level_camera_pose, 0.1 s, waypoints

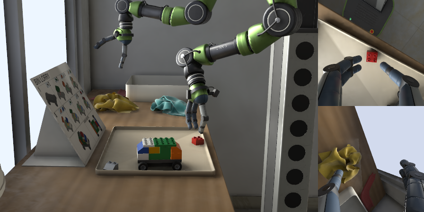R -229 200 1973, -58 81 6, -77 -57 27, 126, tips 0 -75 146, 12 74 147, -12 74 147. L 135 387 1419, 0 100 0, 38 0 -92, 41, tips 0 29 146, 12 -29 147, -12 -29 147. Base. Camera 453, 0 22 98, 100 -1 0
R443550743442581506423443527126t500500500i500500500m500500500 L534597605500600500538500408041t500500500i500500500m500500500 B500500500

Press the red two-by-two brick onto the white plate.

L534597605499600500539501408042 B501500500
